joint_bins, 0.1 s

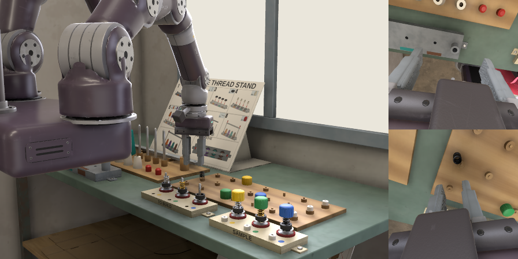R joints -30 53 21 64 1 43 -4, 488 65 72, -2 0 -100, 56 -83 -1, 29. L joints 20 16 25 104 0 34 -20, 396 311 190, 0 0 -100, 0 -100 0, 94. Torso joints 745. Base. Camera -360 -944 385, 63 75 -17, 76 -65 -1

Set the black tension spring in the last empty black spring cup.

129 139 122 116 127 135 104 78 128 128 128 128 128 128 128 255 128 128 128 128
